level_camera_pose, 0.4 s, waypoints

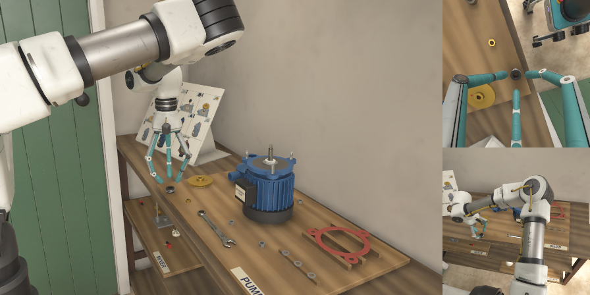R -149 404 937, 0 100 0, -92 0 38, 38, tips 0 -26 199, 22 13 199, -22 13 199. Camera 460, 0 31 95, 100 -1 0
R463601484500600500408500538038t500500500i500500500m500500500

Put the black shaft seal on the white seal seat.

R463608484500600500408500538038
